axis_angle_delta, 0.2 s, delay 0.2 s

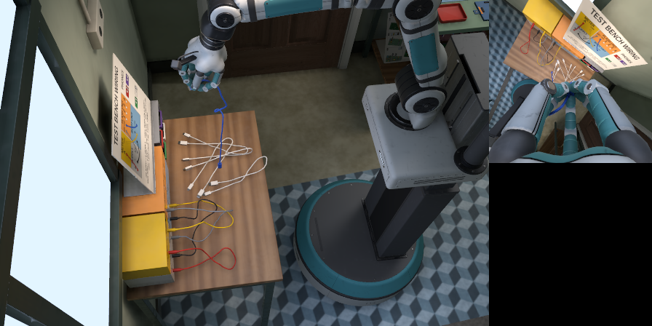R 673 -17 1397, 33 1 -94, -27 -96 -10, 8, tips 0 -10 146, 10 -3 146, 9 10 146, -7 9 145, -14 -6 146. Base. Camera 628 781 2360, -5 -49 -87, -99 11 0

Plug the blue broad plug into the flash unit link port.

position: -7.6 2.4 -2.2; rotation: 0.03 0.98 0.22 4.7; gripper: 0.0; thumb: 0.0 1.2 -0.7; index: -1.6 0.5 -1.1; middle: -1.2 -1.4 -1.1; ring: 1.0 -1.4 -1.1; little: 1.6 0.6 -1.0
